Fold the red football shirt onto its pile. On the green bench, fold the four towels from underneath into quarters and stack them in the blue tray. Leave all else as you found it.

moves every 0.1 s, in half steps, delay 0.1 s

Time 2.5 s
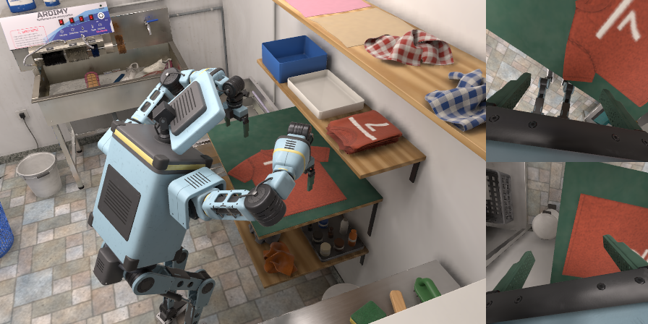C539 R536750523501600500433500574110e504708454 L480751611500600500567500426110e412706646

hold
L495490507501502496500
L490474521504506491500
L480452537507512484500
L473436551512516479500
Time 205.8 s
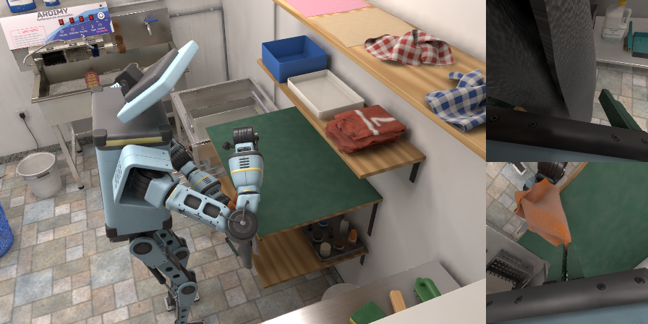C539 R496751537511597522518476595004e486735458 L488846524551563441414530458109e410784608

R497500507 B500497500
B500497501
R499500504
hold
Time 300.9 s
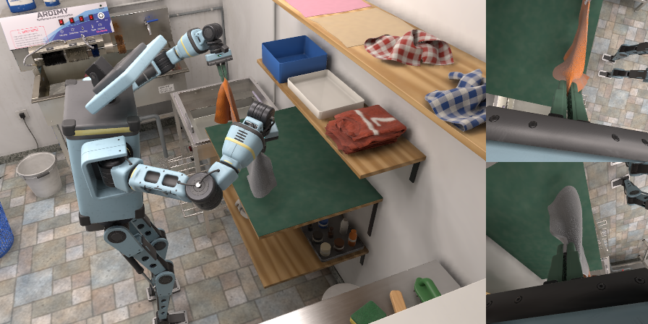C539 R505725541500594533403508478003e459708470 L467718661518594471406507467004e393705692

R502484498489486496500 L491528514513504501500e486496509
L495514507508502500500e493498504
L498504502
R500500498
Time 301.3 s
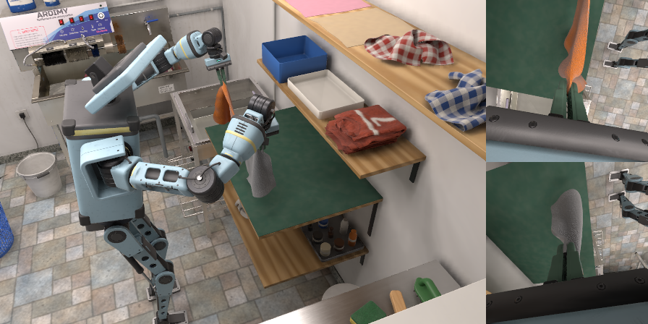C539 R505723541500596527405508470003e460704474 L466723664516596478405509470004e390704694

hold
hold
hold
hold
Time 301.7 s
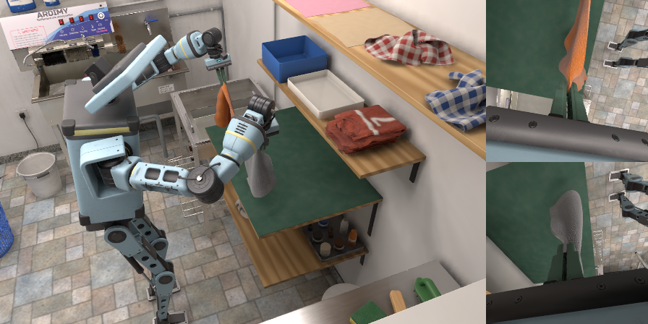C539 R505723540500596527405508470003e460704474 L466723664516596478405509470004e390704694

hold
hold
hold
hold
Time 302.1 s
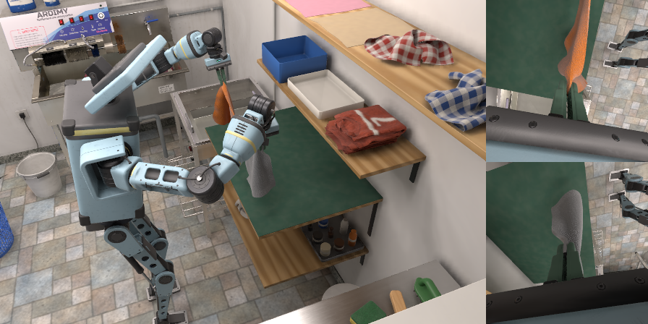C539 R505723540500596527405508470003e460704474 L465723664516596478405509470004e390704694

hold
hold
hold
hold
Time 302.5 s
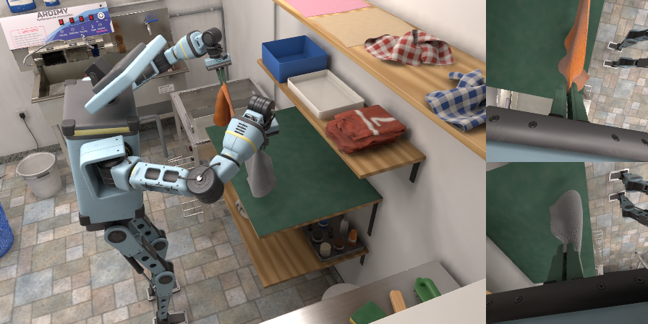C539 R505723540500596527405508470003e460704474 L465723664516596478405509470004e390704694

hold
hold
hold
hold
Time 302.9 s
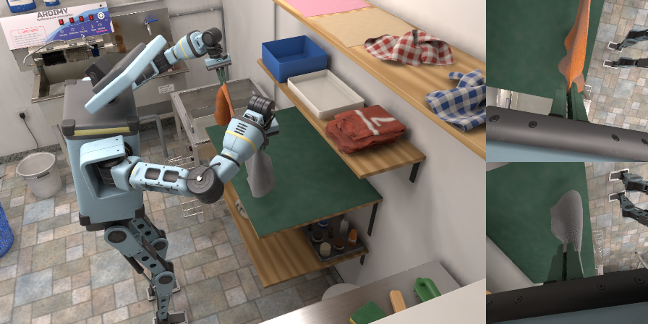C539 R505723540500596527405508470003e460704474 L466723664516596478405509470004e390704694

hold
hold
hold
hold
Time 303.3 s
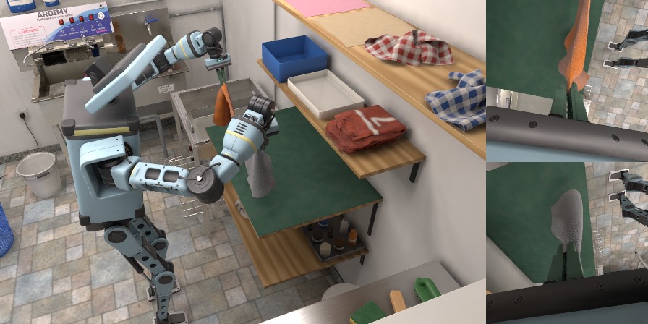C539 R505723540500596527405508470003e460704474 L466723664516596478405509470004e390704694

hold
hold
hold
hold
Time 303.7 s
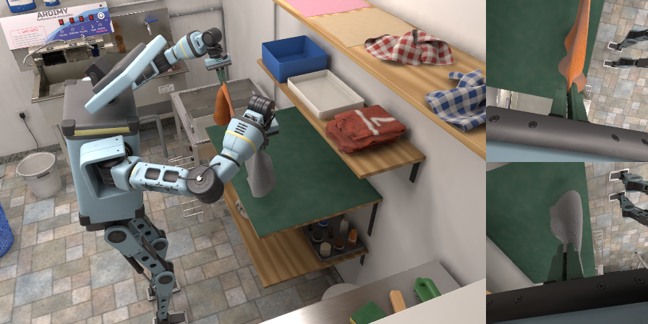C539 R505723540500596527405508470003e460704474 L465723664516596478405509470004e390704694

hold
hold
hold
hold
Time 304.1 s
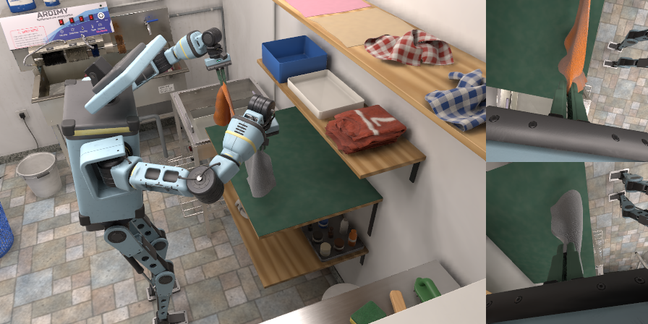C539 R505723540500596527405508470003e460704474 L465723664516596478405509470004e390704694

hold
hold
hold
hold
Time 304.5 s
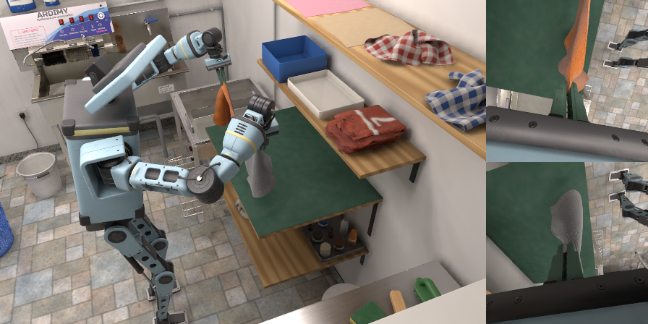C539 R505723540500596527405508470003e460704474 L465723664516596478405509470004e390704694

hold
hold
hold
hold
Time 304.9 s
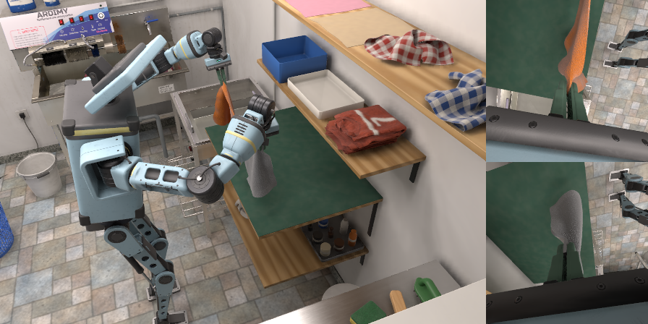C539 R505723540500596527405508470003e460704474 L465723664516596478405509470004e390704694

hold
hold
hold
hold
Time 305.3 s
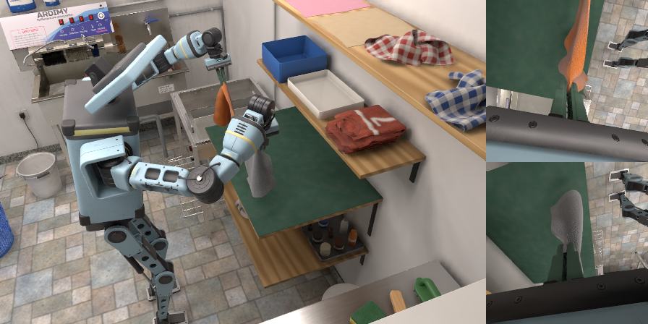C539 R505723540500596527405508470003e460704474 L465723664516596478405509470004e390704694

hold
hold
R496500499 L496500499 B502500500
R491500498 L491500498 B504500500
R489500496 L489500496 B507500500
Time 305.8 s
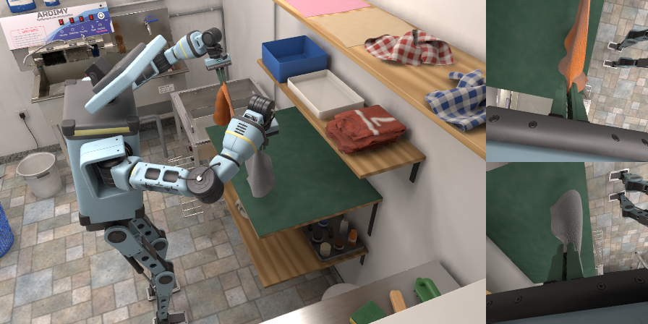C539 R505723540500596527405508470003e460704474 L465723664516596478405509470004e390704694

R485500495 L485500495 B509500500
R482500494 L480500494 B511500500
R478500493 L478500495 B512500500
R474500492 L476500493 B513500500
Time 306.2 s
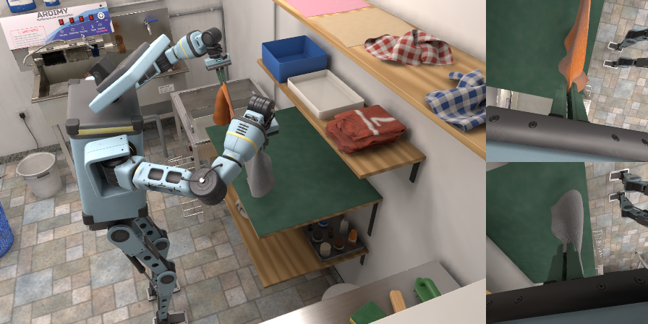C539 R505723540500596527405508470003e462705472 L465723664516596478405509470004e391705696

R474500492 L473500490 B514500500
R473500490 L471500490 B515500500
R471500490 L472500492 B516500500
R471500490e488498476 L472502492 B516500500
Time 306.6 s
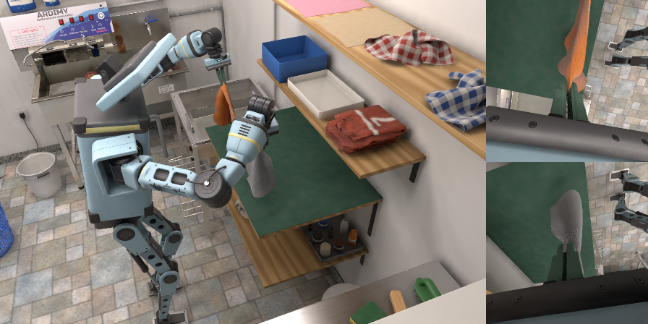C539 R505723540500596527405508470003e466706470 L465723664516596478405509469004e393706700

R472500492 L472500492 B515500501
R474500492 L474500492 B514500501
R475500491 L474498494 B513500500
R480500492 L478500493 B511500500
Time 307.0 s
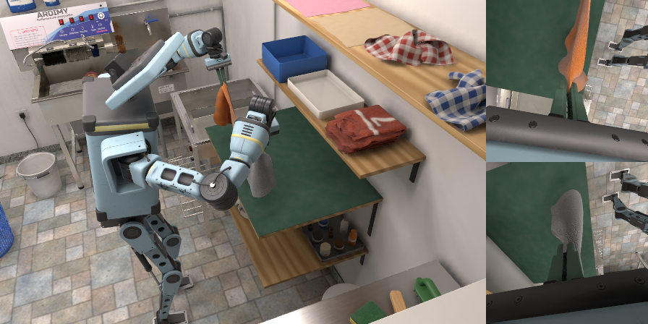C539 R505723541500596527405508470003e471706468 L466723664516596478405509469004e395707705

R482500494 L482500494 B509500500
R485498495 L485500495 B507500500
R489498496 L489500496 B505500500
B503500500
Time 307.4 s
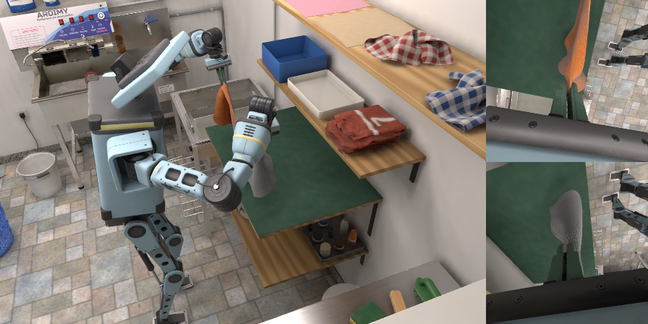C539 R505723541500596527405508470003e473706466 L466723664516596478405509469004e396707707

R498500498
L498498500
hold
hold
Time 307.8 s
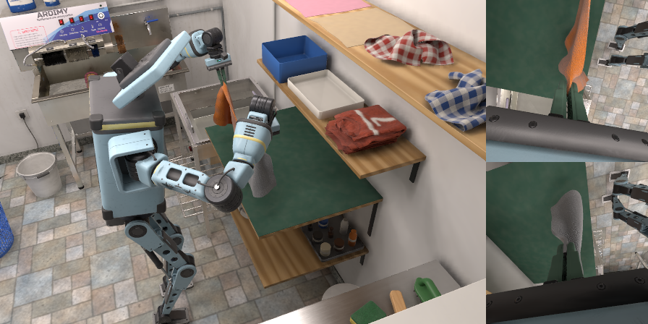C539 R505723541500596527405508470003e474706466 L466723664516596478405509469004e397707707

hold
hold
R486500491 L485500497
R471500482 L470502492500502502500
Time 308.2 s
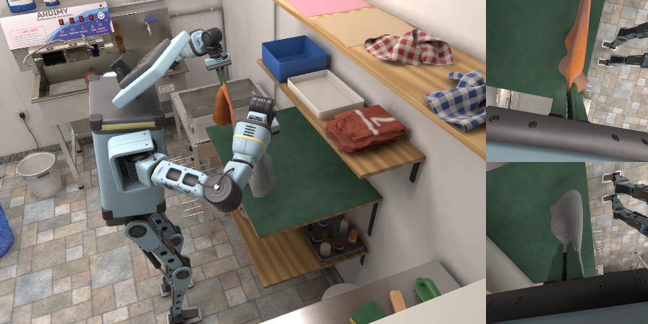C539 R505723541500596527405508470003e474706466 L466723664516596478405509469004e397707707

R464500477498500502500 L461502492
R467502479 L462502494498502502500
R467504483 L464502496498500502500
R468506485498498502500 L464504496499500504500
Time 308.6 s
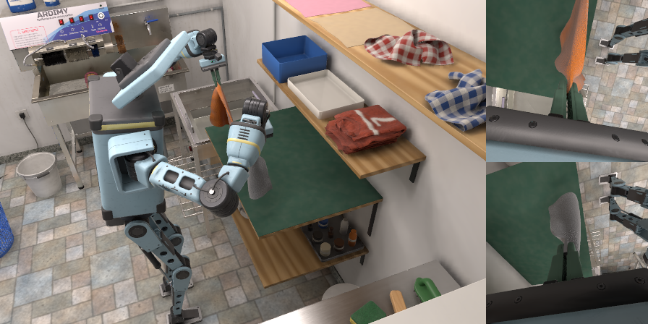C539 R498723536499596527405507470003e470707461 L458723663515596478405508470004e392707709

R468506485499500504500 L464506494
R466508485499500504500 L463508492499502504500
R464512484499500504500 L461512490499500504500
R460518484499498506500 L459518489499500504500
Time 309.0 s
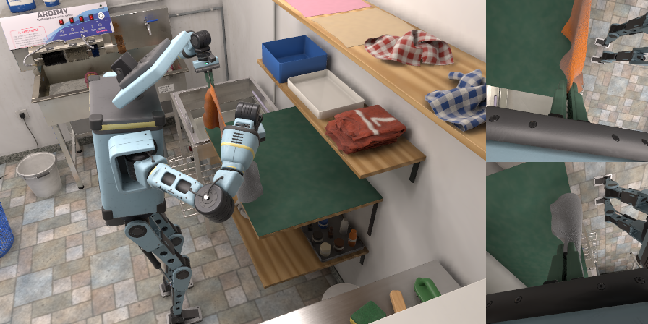C539 R491725533497597526405505470003e467708457 L451724662513597477405505470004e387708711

R460524486499498506500 L460526488497502505500
R464530488499500504500 L463530490497502507500
R473534490499500504500 L472534492
R482536492 L482538494
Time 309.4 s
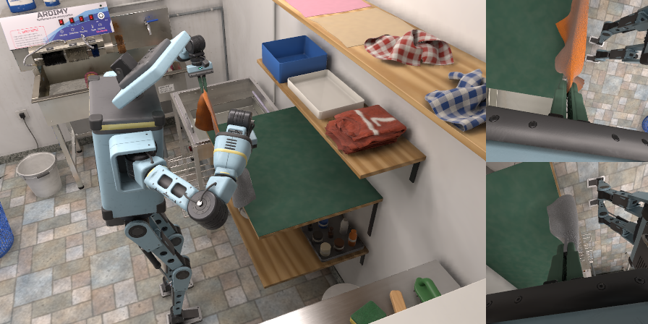C539 R483730530494597525405502470003e462709451 L442730659509597476405501470004e380710712

R493544495 L491544498498500502500
R498550500 L498548500
R500554500 L500552500
R502554500 L500554502
